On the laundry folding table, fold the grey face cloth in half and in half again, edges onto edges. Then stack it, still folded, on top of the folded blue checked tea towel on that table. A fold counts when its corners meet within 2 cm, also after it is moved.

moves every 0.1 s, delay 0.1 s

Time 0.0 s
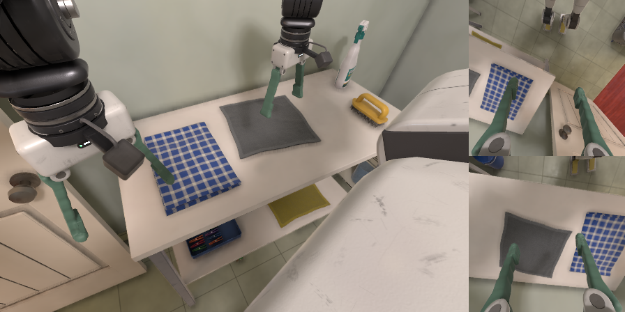C547 R532595385500600500427500432124e593494352 L457578296500600500427500432124e415476238

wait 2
R501500500
R503499501
R505499501499500501500
R507499502
R509499502498500501500e506499497
R510498503498501501500e506498496
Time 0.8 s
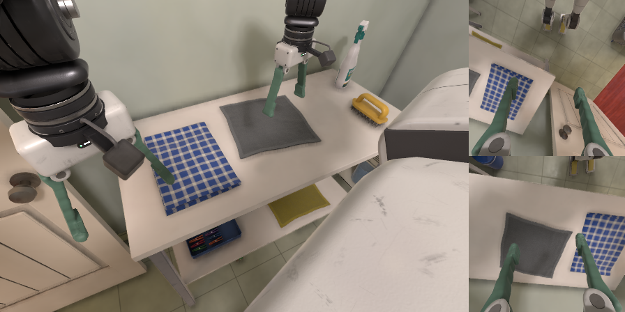C547 R534595386499600499427499432124e595495352 L457578296500600500427500432124e415476238

R511497503498500501500e508498495
R513498502498500502500e511501495
R514498503497500503500e513502495
R516499503497500503500e513503495
R517499502497500503500e513503494
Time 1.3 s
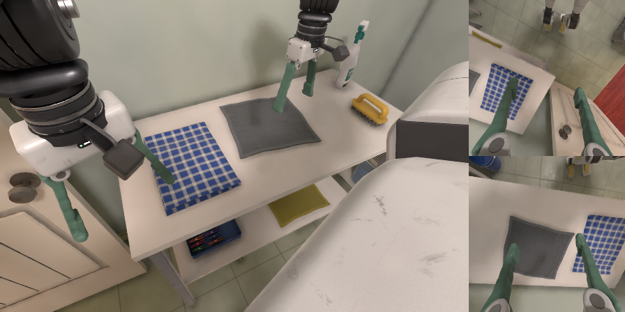C547 R540594387495600495426493433124e600495349 L457578296500600500427500432124e415476238

R517499501496500504500e514503493
R517499501496500505500e515505493
R518499501496500505500e516508494
R518500500496499505500e516508494
R517502499496499507500e516508493
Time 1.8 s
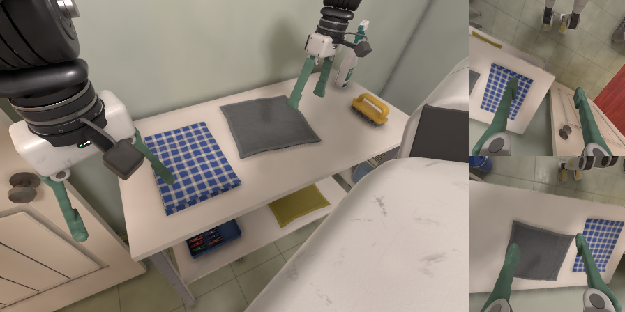C547 R550593388487598488428482433124e609498345 L457578296500600500427500432124e415476238

R516503498496499508500e516510493
R515503497496498508500e515510493
R513504497496498509500e514512494
R512505496496498510500
R511506496496497511500
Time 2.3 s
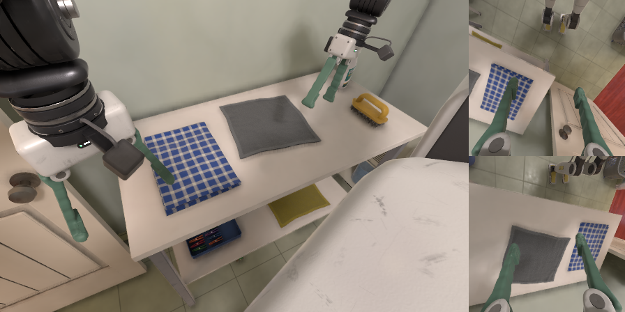C547 R558594387472594480434466433124e618504341 L457578296500600500427500432124e415476238

R509506496496497511500
R507507495496497511500
R504508495497496512500
R502508495498496513500
R501508495498496514500e509520498
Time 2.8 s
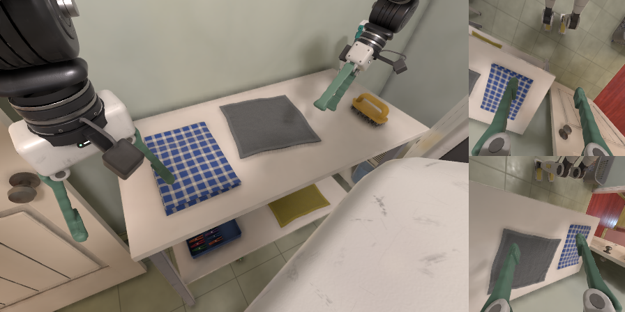C547 R562598384454584471447448433124e625514339 L457578296500600500427500432124e415476238

R499508496499496514500e506522500
R496508496500495514500e505520500
R494508496500495514500e502521502
R492506497500496514500e500522503
R491506498501496514500e501522503
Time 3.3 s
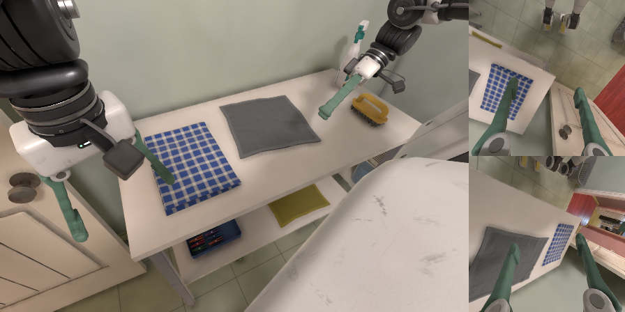C547 R561602382436569465469436430124e628525339 L457578296500600500427500432124e415476238

R490505498502495514500e498519504
R489505498502495513500e496518506
R489504500503496513500e495517505
R487503501503496513500e494516506
R487502501503496513500e493515507
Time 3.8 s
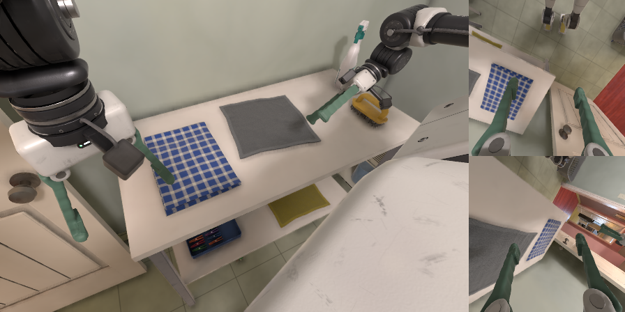C547 R556605381424552461492433426124e627535341 L457578296500600500427500432124e415476238

R487501501504496512500e492514507
R487500502504496511500e493512507
R487499503504497510500e492511508
R487499503504497510500e491510508
R487498504504497510500e490508508
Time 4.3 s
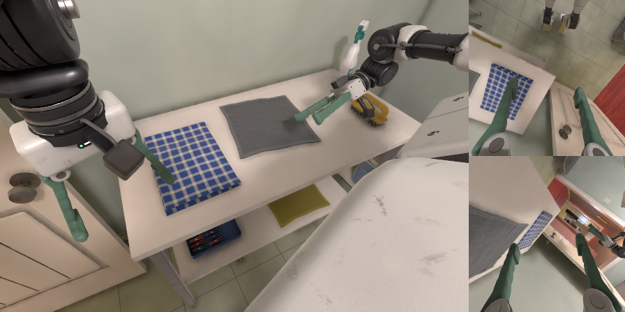C547 R548605382417537459512439422124e623543345 L457578296500600500427500432124e415476238

R488498504505497509500e490506508
R489497505505497508500e490504508
R490497504504497507500e490502508
R490496504504498507500e491504507
R491496505504498506500e491502506
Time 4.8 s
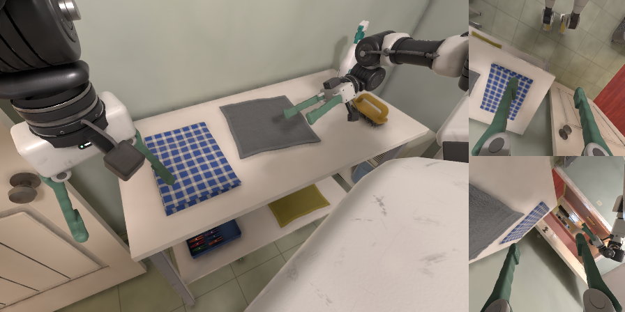C547 R542604384414527457525449418124e617546349 L457578296500600500427500432124e415476238

R492497504504498505500e491501506
R493495504504499505500e493502505
R494497503503499505500e494502504
R494498503503499504500e494501504
R495497503503499503500e495500502
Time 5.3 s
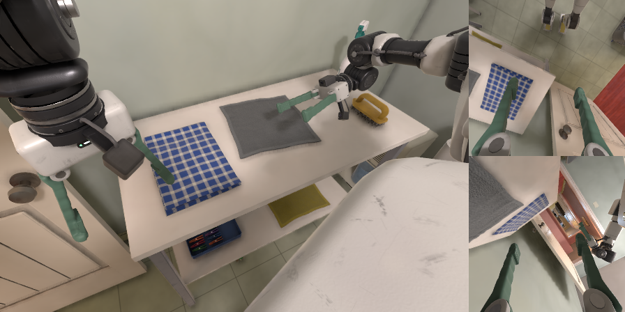C547 R538602386413521456533458415124e613547352 L457578296500600500427500432124e415476238

R496497502502500502500e496501504
R497498502501500502500e496502501
R498499502501499502500e498499501
R499499501501499501500e499498500
Re499499499
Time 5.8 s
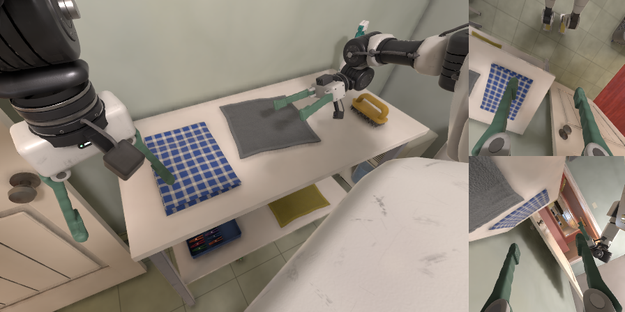C547 R536601387412518455536463414124e611547353 L457578296500600500427500432124e415476238

hold
hold
hold
R500504500503500496489
R500508499506499491462e509497495
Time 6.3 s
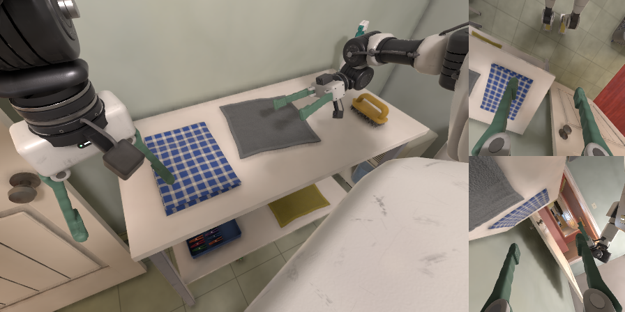C547 R536601387413519456536463414124e611547353 L457578296500600500427500432124e415476238

R501514499510498484500e516490490
R501520500515497478460
R502523501518497474460
R503525501519497472460
R504526502519497471460
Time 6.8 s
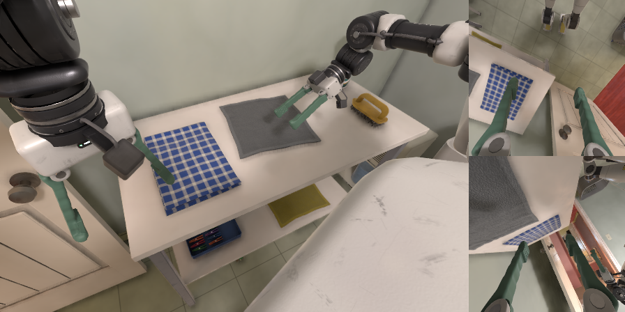C547 R536610387429559462528474408077e617542350 L457578296500600500427500432124e415476238

R504525502520497470468
R504525503520497470500
R504524503519497472500
R503518503515497477500
R503513502511498483500
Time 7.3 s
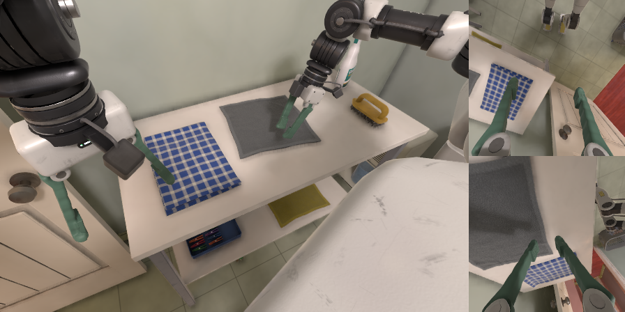C547 R538623388472595487525494403038e615541352 L457578296500600500427500432124e415476238

R502511502510499486500e483498511
R502511501509499487500e484492510
R501508501508498488500e483490510
R502506501506499491500e486493508
R501503501503500495500e491494505
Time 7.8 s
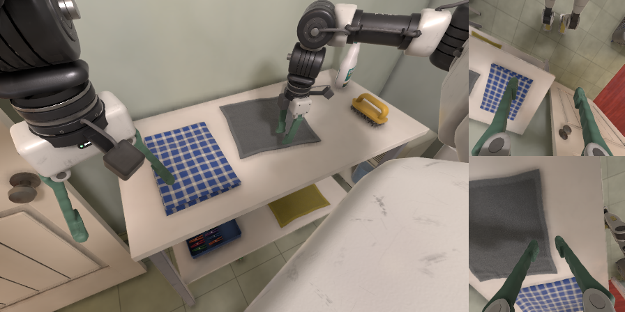C547 R539629389496600503527504404038e606539357 L457578296500600500427500432124e415476238

hold
hold
hold
R500506500
R500513500
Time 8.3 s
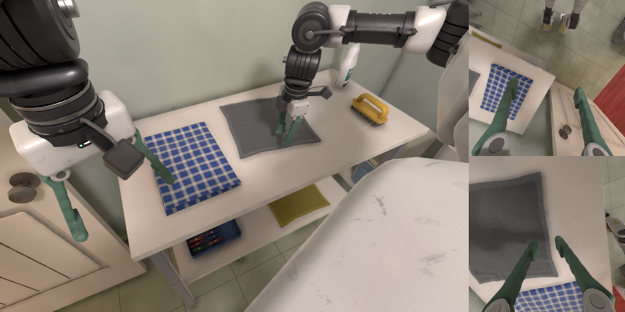C547 R539629389499600504527505404038e603538358 L457578296500600500427500432124e415476238

R500519500499499500500e498501501
R500522500e499501500
R500519501e498503501
R500515500e498503501
R500510500
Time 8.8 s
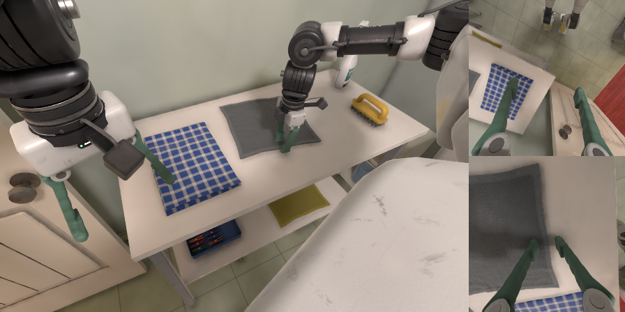C547 R539639389499600503528503404038e602539359 L457578296500600500427500432124e415476238

R500506500500500501493
R500505501
R499505503500500500486
R499504504
R500504503499500499491
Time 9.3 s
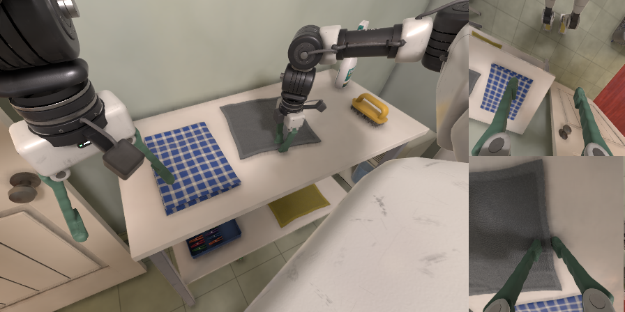C547 R539641390498600504528505404023e602540359 L457578296500600500427500432124e415476238

R500504504
R500504504499500500493
R500504504
R500504504499500500495
R500504504
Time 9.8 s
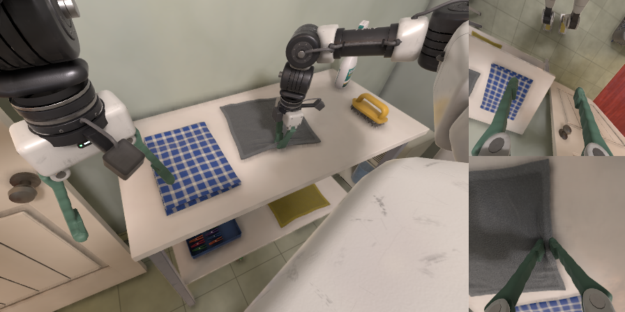C547 R538641392498600504528504404006e600540360 L457578296500600500427500432124e415476239

R500504503
hold
hold
hold
R502503498
R504501493
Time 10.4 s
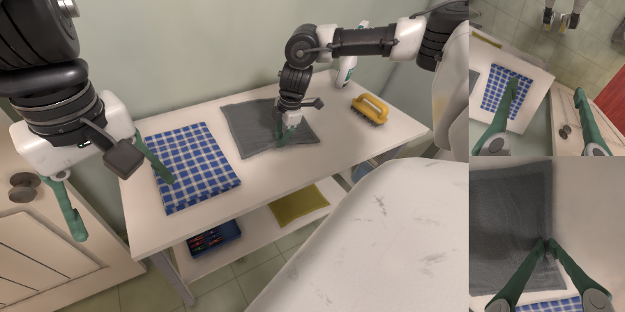C547 R538641393498600504528504404004e600540360 L457578296500600500427500432124e415476239

R507499485500499499500
R510497478
R512496473500499500500
R512497471499499500500
R512499472499498500500
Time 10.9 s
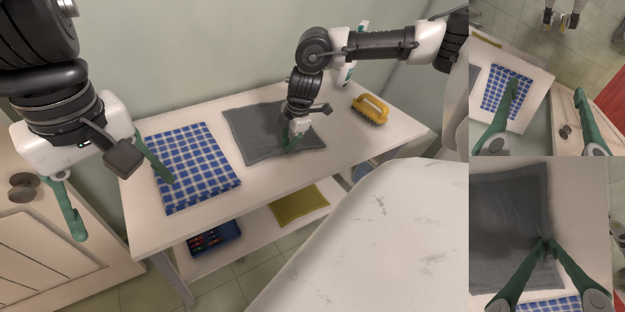C547 R542640383499600505529505404004e606540357 L457578296500600500427500432124e415476238

R511500475
R508500481
R505500488
R502500495
hold
